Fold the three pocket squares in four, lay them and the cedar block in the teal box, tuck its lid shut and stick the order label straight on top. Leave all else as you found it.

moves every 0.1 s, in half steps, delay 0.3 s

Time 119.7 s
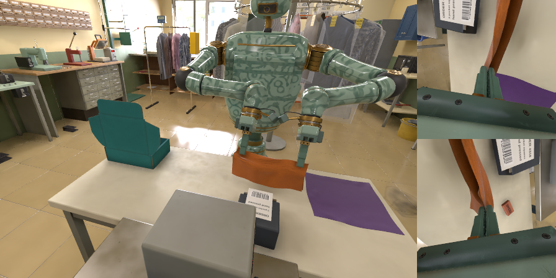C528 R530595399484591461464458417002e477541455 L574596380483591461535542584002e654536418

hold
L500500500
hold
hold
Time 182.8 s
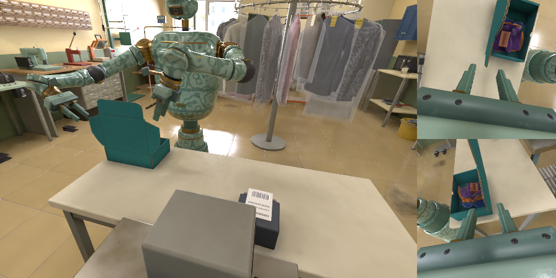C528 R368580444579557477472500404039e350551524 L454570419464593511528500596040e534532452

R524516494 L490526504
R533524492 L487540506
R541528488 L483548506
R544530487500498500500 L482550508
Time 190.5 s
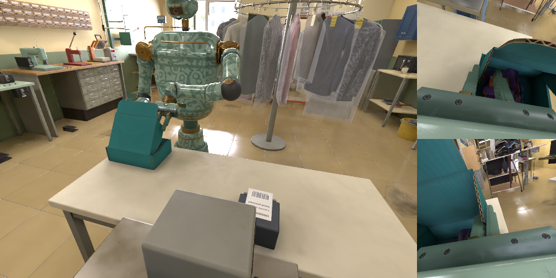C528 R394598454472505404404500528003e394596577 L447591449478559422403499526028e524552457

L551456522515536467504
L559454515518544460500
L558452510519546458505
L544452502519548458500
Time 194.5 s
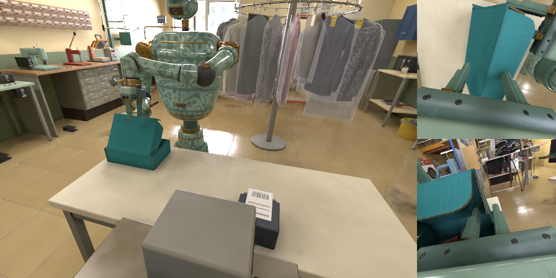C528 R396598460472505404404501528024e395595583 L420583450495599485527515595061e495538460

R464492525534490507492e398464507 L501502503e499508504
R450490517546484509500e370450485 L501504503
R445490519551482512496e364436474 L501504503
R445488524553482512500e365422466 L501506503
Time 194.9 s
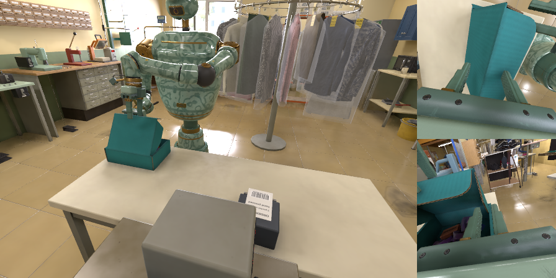C528 R394596469475517405403495525014e385590590 L421582451496599485527515595061e495539460

R445488524554482511500e376410460 L501506503
R455490499549472511500e391404440 L503510508
R470492462546458509497 L506518513498500499500
R477494437542450508500 L505524515496500500500
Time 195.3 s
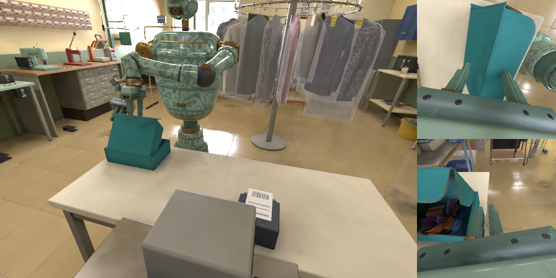C528 R383594474485550415402480506010e357573584 L421583452495599485527515595061e496539460

R480492430541446505495 L505524515
R486492432541444505500 L507524516497498501500
R495494436539444505500 L507526516496498500500
R510498431535444503500 L507526516496500500500
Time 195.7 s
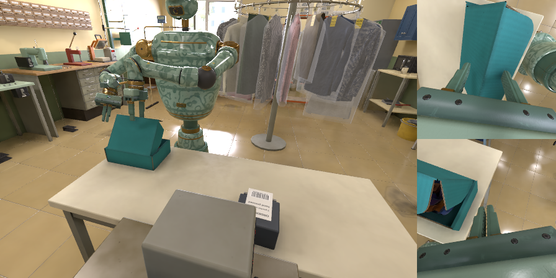C528 R377593463506575434409477466000e343558564 L422587455495598483527517595061e497542460

R524502423531442504500 L505526515496500500500
R541508419523442503500 L505526515495500502500
R554516418517446500500 L505526515495500502500
R561522421514450501500 L506526513496500500500
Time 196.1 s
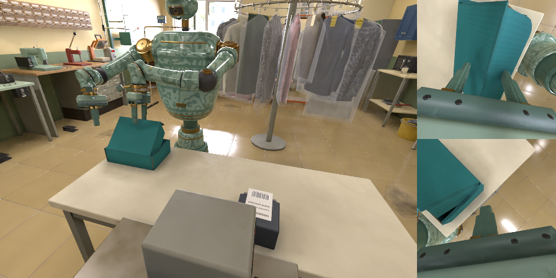C528 R378593448525589463433489427000e347557537 L423592458495598481527520594061e498545461

R565522422513452501500 L504526512496500500500
R572526438508464501500 L503520510
R578532460 L501510503
R579538475499498502500
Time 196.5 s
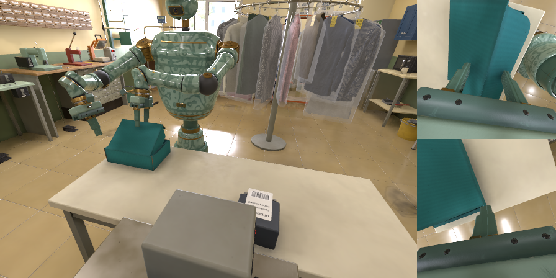C528 R392597428536592488470500405000e365554509 L423598462494597477527524594061e499548462

R577542479 L501502498
R562552484
R542570493
R522566509 L499502497
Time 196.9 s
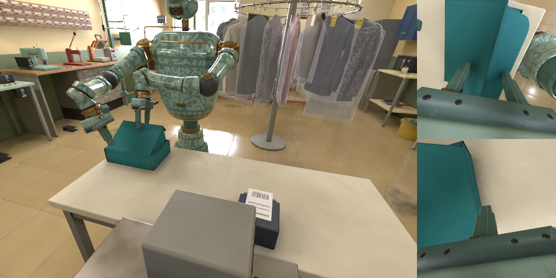C528 R407604423536593491474501404000e379554500 L424598462494597477526524594061e499549462

R512544524
R506520524
R504508512
hold
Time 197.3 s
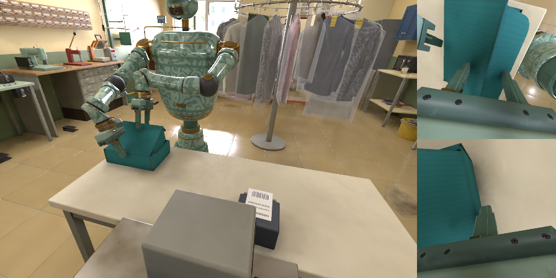C528 R413617425536593490473500404000e384560501 L424599461494597477526523594061e499549462

hold
R501502503 L498510493497500501497
L497518486496500500492
L498516488488500502500
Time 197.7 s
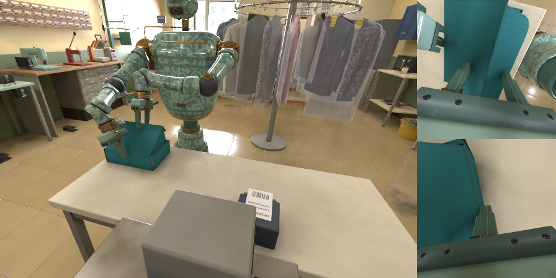C528 R413618425536593489473500404000e382561502 L423599461494597478526523594061e499550462

L499512491481500505493
L499510491476500508500
L498510493474500507500
L501516496474500507500
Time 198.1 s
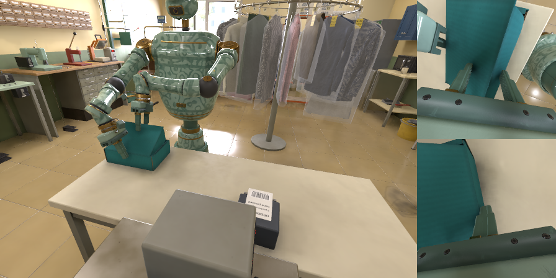C528 R413618425536593490473500404000e382561502 L423602459491594468526533591047e500552463

L501524503476500508500
L504530506476500506500
L503530508481500505528
L506524517505498498500
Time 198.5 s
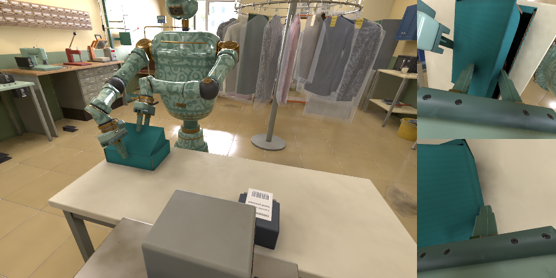C528 R413618425536593490473500404000e382561502 L423605459487588454524548584048e500555464

L509514527531498493530
L506510524539500489500
L505508519536500491500
L503508514533500492500
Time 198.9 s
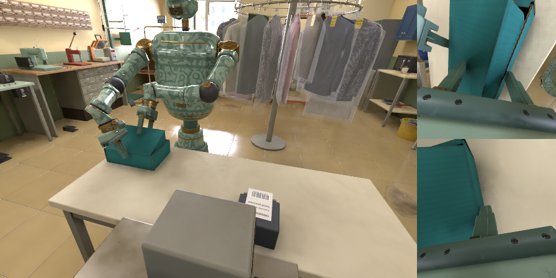C528 R413618426536593490473500404000e383561502 L424609462488589456524546586080e501557465

L503508510532500491500
L502508507531500493500
L500510504528500494500
L500512504522500494500
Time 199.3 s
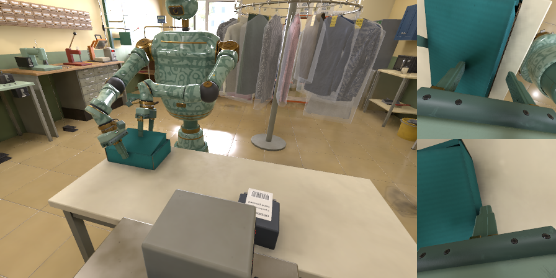C528 R413618426536593490473500404000e383561502 L425611465495598481527519594080e500557465

L501510503517500496500
L501512503512500496500
L501514503510500497500
hold
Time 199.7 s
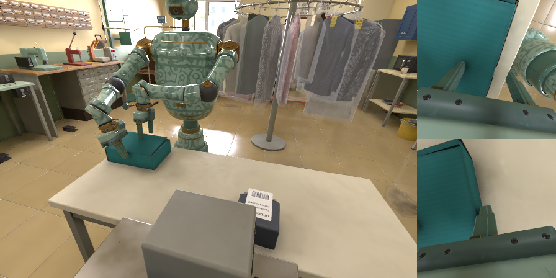C528 R413618426536593490473500404000e383561502 L425613466499600496527504596080e499557466

L501504503503500499500
hold
hold
R500490500 L500478500
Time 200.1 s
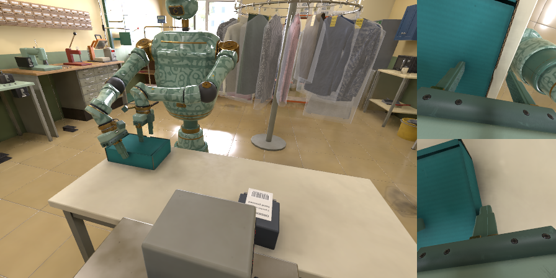C528 R413618426536593490473500404000e383561502 L425614466500600499527501596080e498557466

R500478500 L503448499
R499468502 L520426487
R501464503 L541426473497500501496
R500462500 L563450456490500503500
R500462500 L579478441485502505494e585498476
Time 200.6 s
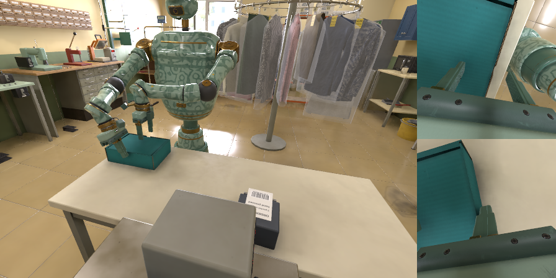C528 R413614426536593490473500404000e381560502 L427605465500600500527500596080e500552463

R499460502 L587494433483502504500e595510484
R496462505 L588498436484502502497e594510492
R490466509 L585498437486502503500e591506497
R485468516 L586498435485500505497
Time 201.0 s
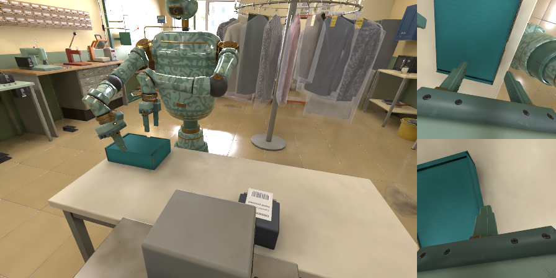C528 R413606426536593490473500404000e379558502 L442599453496599490528511596072e517550457

R480474518498500499500 L588498436485500505500
R477480521496502500500 L588498436484502502497
R473488524 L586498435484502502500
R473494526497502501500 L585498437485500505496
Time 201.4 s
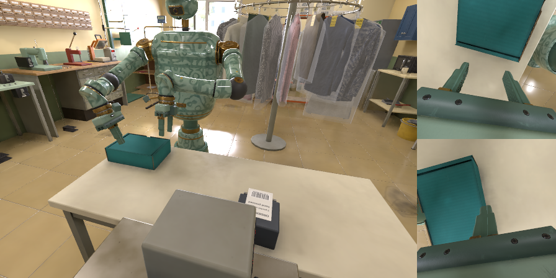C528 R411600428536593490473500404000e373556504 L458598440493598481528520594066e537551457

R473496526497502501500 L586498435485500505500
R473496526496502500500 L586498435486502503497
R473498526 L585498437486502503500
R472498528498500499500 L586496435483502504497
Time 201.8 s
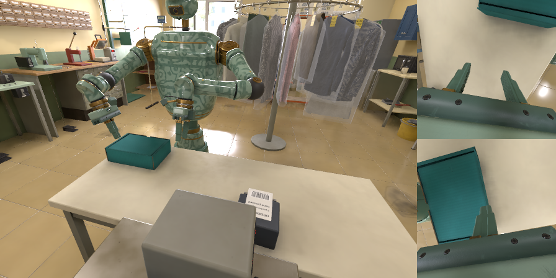C528 R405597433535593486471496404000e366557510 L477598426490595470528531591059e555551462

R473496526497500501500 L588496436483500504500
R473498526497502501500 L588496436483500504497
R471498525497502501500 L586496435485502505500
R470498527 L586496435485502505497
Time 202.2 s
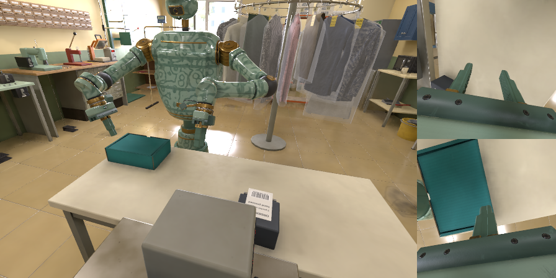C528 R398597439534592483471493405000e360558517 L498598410486590459528543586053e569549469

R471496525497500501500 L586496435483500504500
R473496526496502500500 L585496437484500502497
R473498526 L587494438486502503500
R471498525497500501500 L587496438485502505496
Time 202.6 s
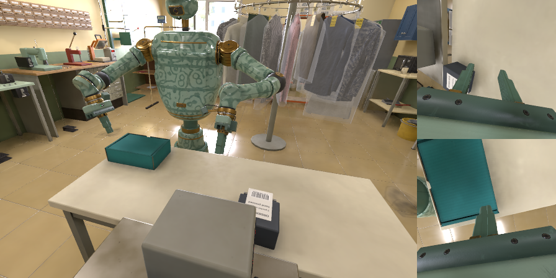C528 R392596445533592481470491405000e355558524 L516598396483585450526553580047e578546475

R471498525497500501500 L586498435483502506500
R473498526497502501500 L583504438481500505500
R479498522498502499500e487504527 L561516455
R485498516498500499500 L536528475496500500500
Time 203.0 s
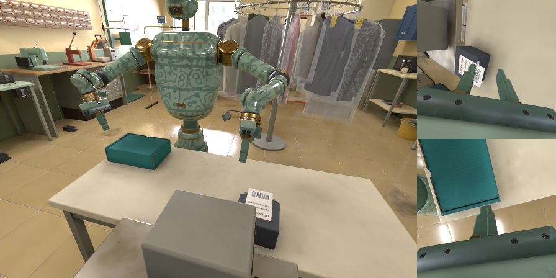C528 R386596450532592478469489406000e350557531 L535597381479578441526563574040e582545477

R490500509 L513522490
R497498503 L503508497
hold
hold
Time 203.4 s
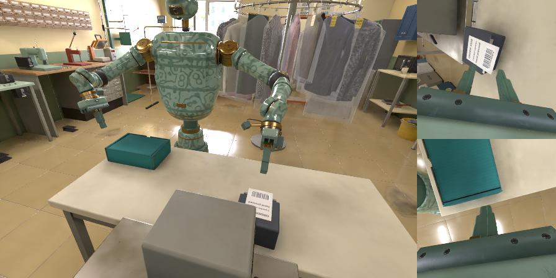C528 R382596453532592477468487406000e348558535 L544602375478574437525567570040e580547477

hold
hold
hold
L497500503
hold
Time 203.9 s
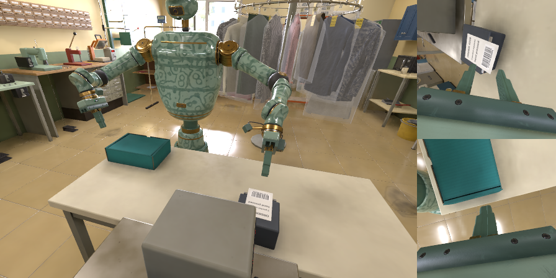C528 R382596454532592477468487406000e348558535 L544602374478574437525567570040e580547477

hold
L500498500
hold
L500510494
L498530482500504500500
R500500500 L495544470
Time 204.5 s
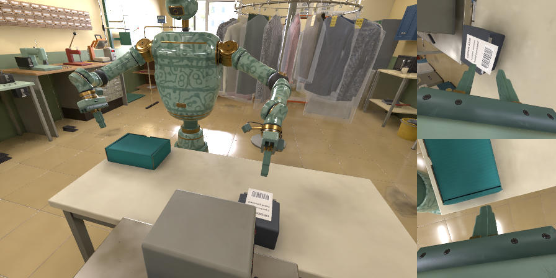C528 R382595454532592477468487406000e348558535 L544602375478574437525567570040e580547477

L491544464
L490534470
L492526477
L496508488498500499494
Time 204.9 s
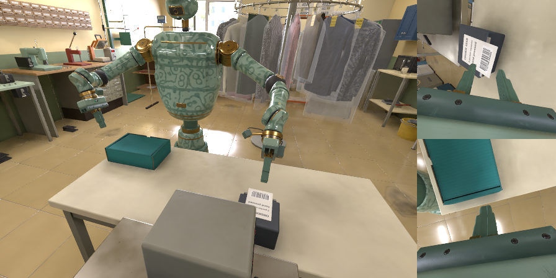C528 R382596453532592477468487406000e348558535 L542610369476574438526567570040e572552472

L499484497
L501470503500500500493
L501468503500500500496
L501478503500500500493
